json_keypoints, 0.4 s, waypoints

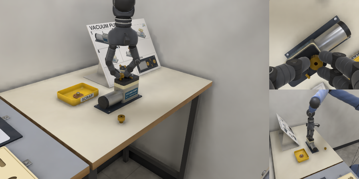R 783 -91 128, 1 0 -100, 41 91 0, 13, tips 0 -19 176, 15 17 177, -15 16 177. Base. Camera 71 351 444, 74 -53 -42, -56 -83 5
{"arm": {"points": [781.9, -90.8, 247.9, 775.8, -106.1, 127.9, 789.4, -76.1, 127.9], "thumb": [0.0, -18.5, 175.5], "index": [15.2, 17.3, 177.4], "middle": [-15.2, 16.4, 177.1]}, "base": [0.0, 0.0, 0.000]}

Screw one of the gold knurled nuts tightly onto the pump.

{"arm": {"points": [780.3, -88.4, 249.5, 771.3, -92.7, 129.5, 789.7, -84.7, 129.6], "thumb": [0.0, -2.9, 169.5], "index": [15.2, 5.6, 173.0], "middle": [-15.2, 6.6, 173.3]}}
